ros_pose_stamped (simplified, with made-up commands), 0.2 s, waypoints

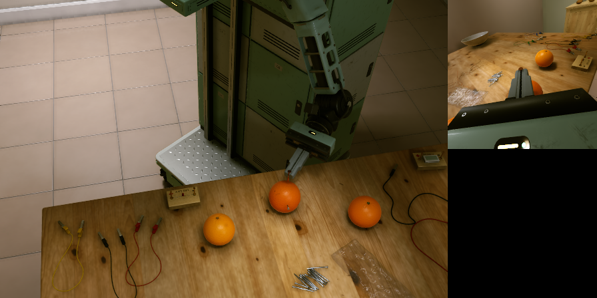R 459 509 125, 95 23 -22, 23 -97 0, 1. Camera 1112 945 1065, -47 -47 -75, -72 69 1
pose: {position: {x: 0.4589, y: 0.5087, z: 0.1246}, orientation: {x: -0.776, y: -0.093, z: -0.620, w: 0.072}}
gripper: {position: 0.0015}

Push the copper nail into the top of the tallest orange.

pose: {position: {x: 0.4603, y: 0.5090, z: 0.1180}, orientation: {x: -0.776, y: -0.093, z: -0.620, w: 0.072}}
gripper: {position: 0.0000}
